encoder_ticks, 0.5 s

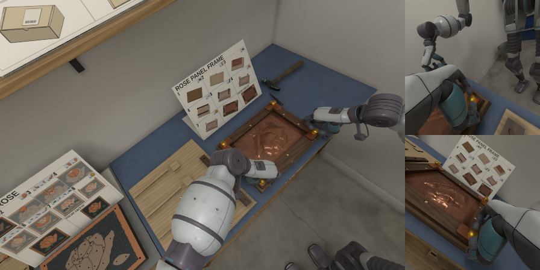R joints 8 38 -18 123 22 -66 22, 527 -222 848, 5 2 -100, 97 22 5, 8, tips 23 37 133, 26 78 135, 9 54 79. L joints 60 50 -77 105 98 -60 -69, 486 105 846, -1 -5 -100, 36 93 -5, 10, tips 25 -36 133, 27 -78 135, 9 -56 79. Torso joints 556. Base. Camera 341 328 1607, 52 -16 -84, -52 -84 -16
2136,2479,1844,3447,2303,1293,2301,8,23,37,133,26,78,135,9,54,79,2731,2613,1171,3245,3166,1369,1259,10,25,-36,133,27,-78,135,9,-56,79,556,0,0,2048

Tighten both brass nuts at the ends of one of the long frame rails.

2141,2187,1856,3431,1770,949,2696,0,25,42,131,27,72,133,9,56,79,2826,2457,1087,3120,3198,987,778,0,24,-41,132,27,-73,133,9,-55,80,557,0,0,2048
